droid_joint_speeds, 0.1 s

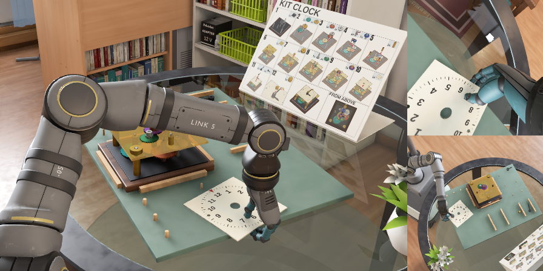R joints -28 51 -71 93 48 72 67, 491 -138 20, 27 50 -82, -39 -73 -57, 22, tips 13 22 105, 20 56 105, 5 56 105. Torso joints 228. Base. Camera -245 -419 649, 77 41 -49, 49 -87 3

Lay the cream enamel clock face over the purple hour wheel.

[0.06, -0.08, 0.02, -0.01, 0.04, 0.06, -0.05, 0.72, 0.000, 0.000, 0.000, 0.000, 0.000, 0.000, 0.000, 0.000, 0.000, 0.000, 0.000, 0.000, 0.00]
